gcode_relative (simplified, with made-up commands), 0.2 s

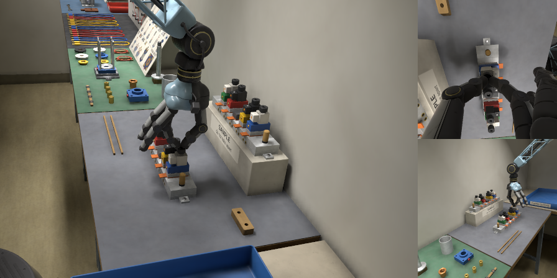R 569 -442 137, -4 1 -100, -87 50 4, 0, tips 0 -11 176, 30 103 173, 0 13 179, -30 104 172. Camera -73 -1199 681, 62 63 -47, 74 -66 9

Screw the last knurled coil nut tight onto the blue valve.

G91 G1 X-0.1 Y-0.2 Z-5.3 A0.0 B0.0 C-3.1 S0.0
M100 (index) 0.0 -1.4 0.7
M100 (ring) 0.0 -1.4 0.3
